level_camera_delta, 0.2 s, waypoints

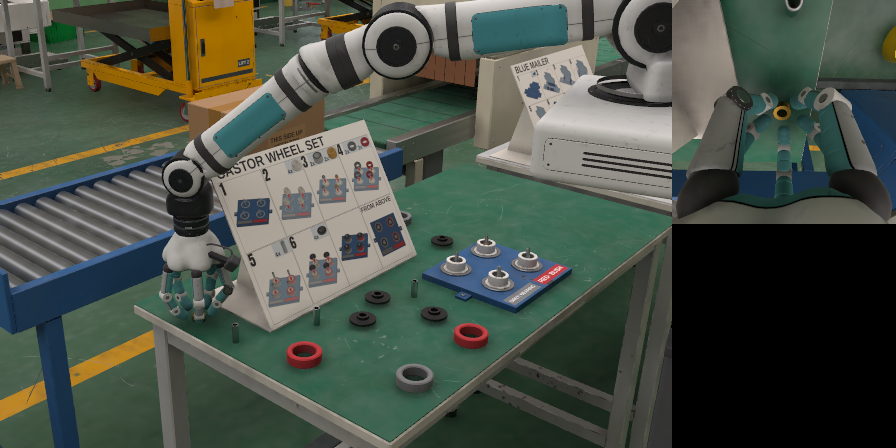R -238 696 1256, 0 100 0, -100 0 7, 35, tips 0 -26 147, 24 -8 146, 15 21 147, -15 21 146, -24 -8 147. Base. Camera 722, 0 39 92, 100 -1 0

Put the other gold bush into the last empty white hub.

R501507500500499501501t500500500i500500500m500500500r500500500l500500500 B500500500
